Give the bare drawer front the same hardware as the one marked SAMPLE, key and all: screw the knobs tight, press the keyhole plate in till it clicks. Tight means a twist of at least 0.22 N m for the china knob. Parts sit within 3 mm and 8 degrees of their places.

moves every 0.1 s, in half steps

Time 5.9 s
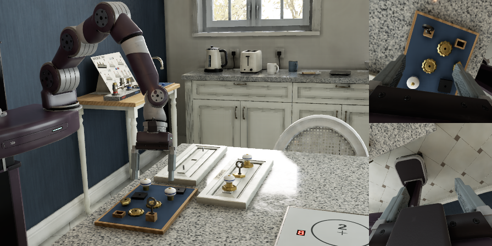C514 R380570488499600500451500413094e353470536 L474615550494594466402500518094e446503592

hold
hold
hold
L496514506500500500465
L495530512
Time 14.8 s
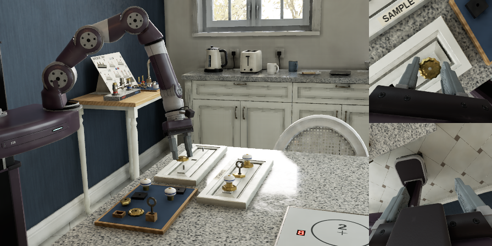C514 R380570489499600500451500413094e353471536 L494623623515594470410500455043e457506637

L504520498
L502522499
L502516499499500498500
L498514501
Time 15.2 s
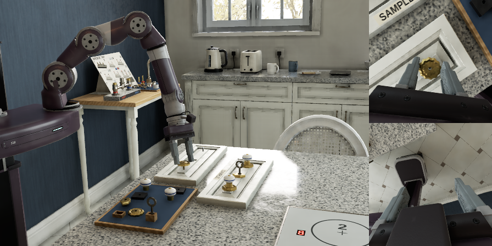C514 R380570489499600500451500413094e353471536 L495628623515594469410500456043e460510638

L498514501
L498516501
L497516499
L497510499
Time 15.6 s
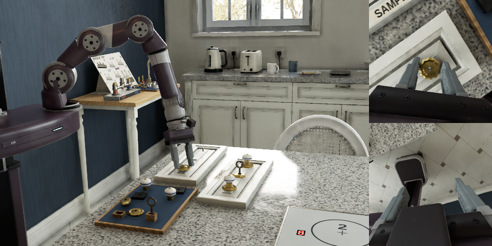C514 R380570489499600500451500413094e353471536 L495632623515594469410500456043e461513638

hold
hold
L498500501500500500514
L498500501500500500513
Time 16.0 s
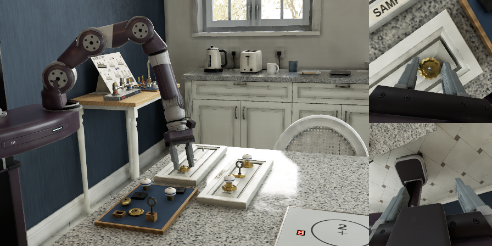C514 R380570489499600500451500413094e353471536 L495633623515594469410500456057e461514638

hold
hold
L497486499
L497466499
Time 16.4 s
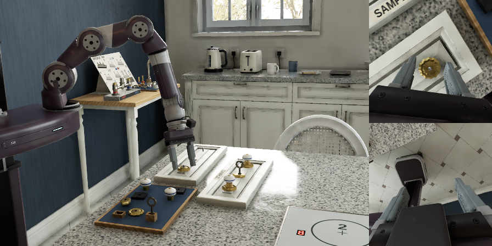C514 R380570489499600500451500413094e353471536 L495631623515594469410500456056e461513638

L496444496503510496500
L491428487507528492500
L486432471511548486503
L480450461515570481500
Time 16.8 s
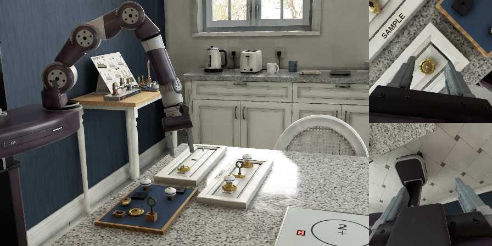C514 R380570489499600500451500413094e353471536 L494618619515595471402510481059e455502634

L478472453520584477500
L479488450520588477500
L478494451521586479500
L478496453519586479500
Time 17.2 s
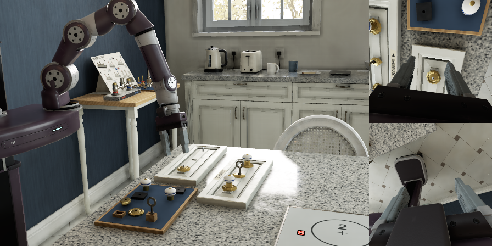C514 R380570489499600500451500413094e353471536 L489615608514596477414524546059e450498625

L478498453519588479500
L478500453519588479500
L478498453518588482500
L478498453519588484500
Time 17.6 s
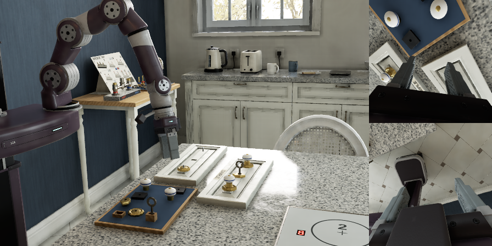C514 R380570489499600500451500413094e353471536 L485615598514597481466523591059e447497617

L479498454518586482500
L478500453518586482500
Re500502500 L478498453519586484500e493494459
L479498454519588484500
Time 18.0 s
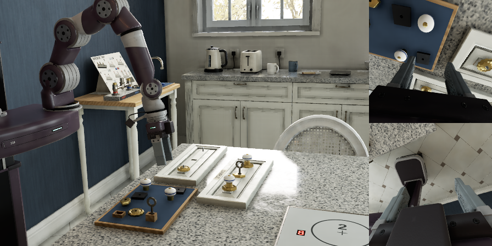C514 R380570488499600500451500413094e353471536 L480615587516598486532508594059e444496609

L481498454520588486500
L481498454521588485500
L479498454521586485500
L481498454522586487500
